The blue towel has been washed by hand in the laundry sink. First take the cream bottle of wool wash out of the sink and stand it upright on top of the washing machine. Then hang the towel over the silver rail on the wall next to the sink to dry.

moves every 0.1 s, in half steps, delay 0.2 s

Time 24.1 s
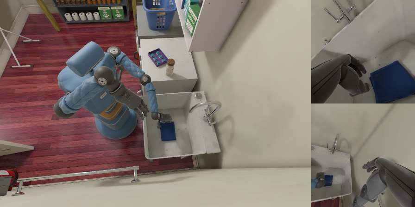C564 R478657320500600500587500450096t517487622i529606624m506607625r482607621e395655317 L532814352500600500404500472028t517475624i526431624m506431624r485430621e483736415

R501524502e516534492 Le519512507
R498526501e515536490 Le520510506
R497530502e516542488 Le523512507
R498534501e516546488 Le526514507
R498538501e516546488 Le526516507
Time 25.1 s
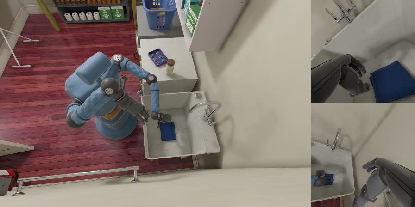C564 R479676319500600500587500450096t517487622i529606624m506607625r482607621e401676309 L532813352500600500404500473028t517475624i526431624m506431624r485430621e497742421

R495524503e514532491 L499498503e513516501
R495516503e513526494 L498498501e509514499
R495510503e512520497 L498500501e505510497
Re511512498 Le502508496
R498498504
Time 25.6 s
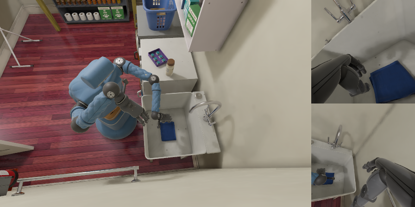C564 R478682320500600500587500450096t517487622i529606624m506607625r482607621e403684306 L532814352500600500404500472028t517475624i526431624m506431624r485430621e500745422

R498498504
hold
hold
hold
Le496492490
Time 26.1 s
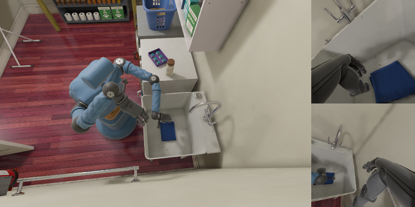C564 R478682320500600500587500450096t517487622i529606624m506607625r482607621e403684306 L532814352500600500404500472028t517475624i526431624m506431624r485430621e501745422

Le493470485
Le489456479
Le486454478
Le482458476
Le479460475
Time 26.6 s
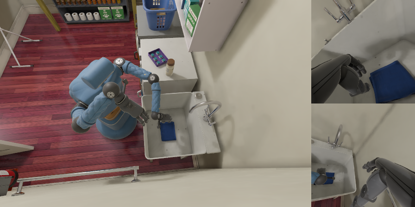C564 R478682320500600500587500450096t517487622i529606624m506607625r482607621e403684306 L532814352500600500404500473028t517475624i526431624m506431624r485430621e499736418

L499496503e477462472
L498498504e475464471
Le474470469
Le469470470
Le468476468
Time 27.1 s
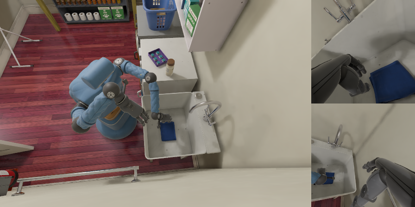C564 R478682320500600500587500450096t517487622i529606623m506607625r482607621e403684306 L532814352500600500404500473028t517475624i526431624m506431624r485430621e492725412

L499496503e478490473
Le491502486
hold
hold
hold
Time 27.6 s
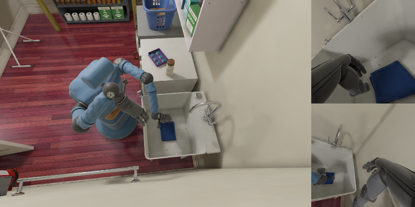C564 R478682320500600500587500450096t517487622i529606624m506607625r482607621e403684306 L532814352500600500404500473028t517475624i526431624m506431624r485430621e487720407

L498510501e510524501
L498528504e516536506
L500550507e524560508
L500568507e524576508
L499588510e521596508
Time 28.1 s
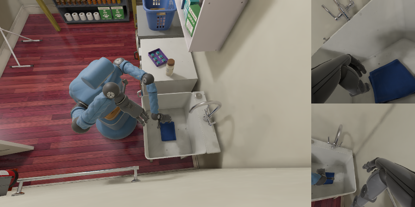C564 R478682320500600500587500450096t517487622i529606624m506607625r482607621e403684306 L532820353500600500404500473028t517475624i526431624m506431624r485430621e491726409

L499598510e516610511
L499602510e507616512
L499598510e496614512
L498584508e486600509
L499566506e482582505
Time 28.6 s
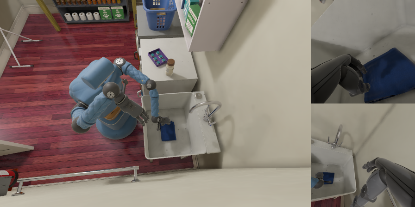C564 R478682320500600500587500450096t517487622i529606624m506607625r482607621e403684306 L532847355500600501404500472028t517475624i526431624m506431624r485430621e494754412

L498544504e482560502
L497528502e486540500
hold
L497510502i500499501
L497510502m500499501
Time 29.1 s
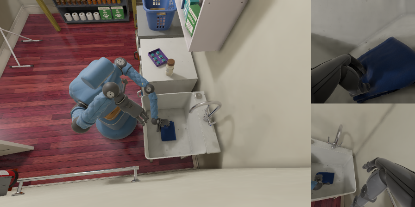C564 R478682320500600500587500450096t517487622i529606624m506607625r482607621e403684306 L532857356501600501404501472027t517475623i526431624m506431624r485431621e491767413

hold
Lt500497500i500501500m500501501r500503500
L495506503t500495500i500505500m500504501r500506500
L495502503
Lt500495500m500505500r501506500
Lt500495500i499506500m500505500r501506500
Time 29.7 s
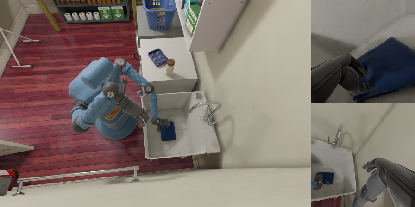C564 R478682320500600500587500450096t517487622i529606624m506607625r482607621e403684306 L533857356501600501404501472023t517474624i525434625m506434625r486435621e491766413

L494504502t500495500m500505500r501506500
Lt500494500i499506500m500505500r501506499
Lt500493500i499507500m500505500r501506499
Lt501492499i499507499m500506499r501506500
Lt501497499i499509499m500506500
